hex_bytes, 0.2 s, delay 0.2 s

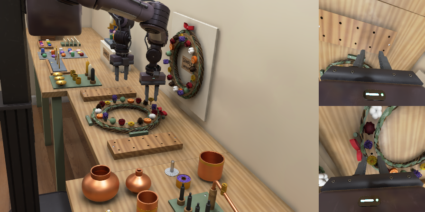R 4 588 1436, 0 100 0, -97 0 -26, 30. L -152 563 1622, 0 100 0, 84 0 54, 38. Base. Camera 664, 3 40 92, 100 -7 0

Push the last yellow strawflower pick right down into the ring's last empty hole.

80280584B800800800FFF800800800800800800A74800800800
